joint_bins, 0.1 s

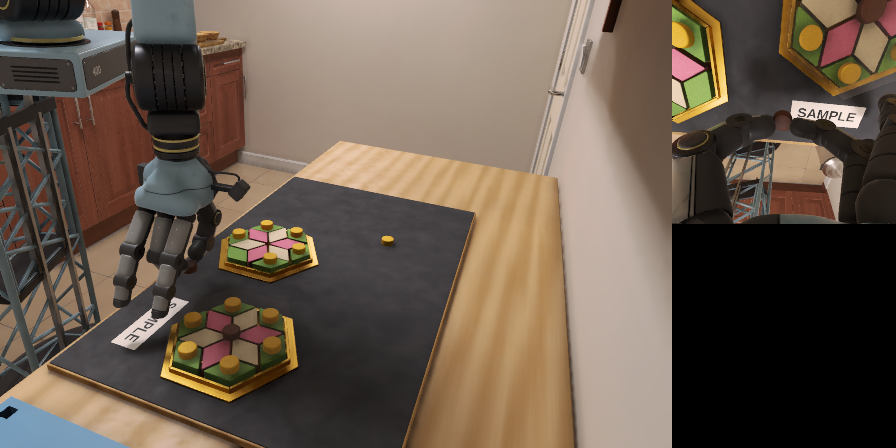R joints 36 42 -14 122 30 19 34, 419 -404 73, 0 0 -100, -33 -94 0, 15, tips 0 -22 158, 30 111 168, 0 17 160, -30 110 168. Torso joints 672. Camera 610 -1038 478, 4 89 -46, 100 -2 5

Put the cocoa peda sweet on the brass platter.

116 127 126 129 133 128 140 0 128 128 128 128 128 128 128 128 128 128 128 128 128
